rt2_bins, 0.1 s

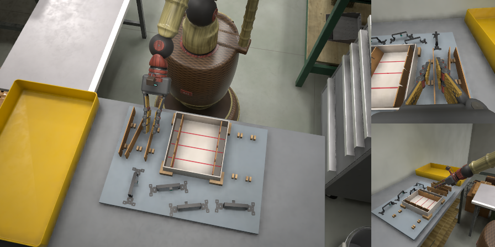R 584 15 913, 78 15 -61, 18 -98 -1, 16. Base. Camera 1030 310 1935, -44 -16 -88, -36 93 0

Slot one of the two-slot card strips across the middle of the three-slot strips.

0 128 128 123 128 128 128 224 128 128 128
